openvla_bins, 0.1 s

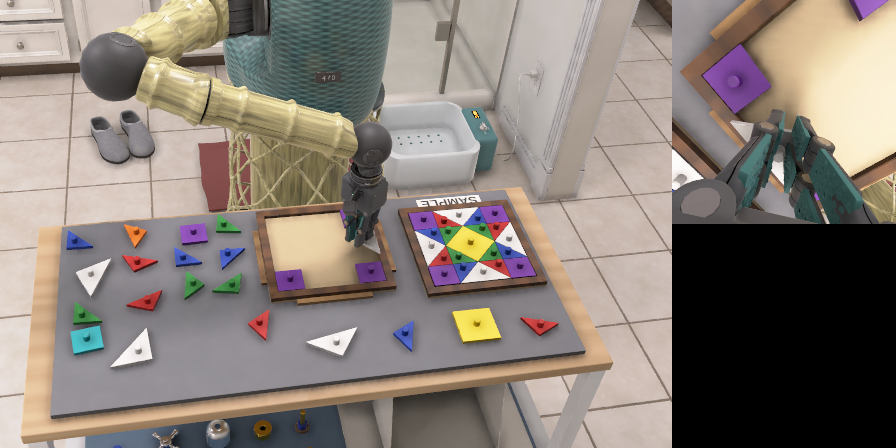R 49 18 1757, -6 73 68, -75 -49 45, 12. Base. Camera 2124, 6 -73 -68

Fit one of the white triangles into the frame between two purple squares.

127 131 131 128 127 127 0 128 128 128
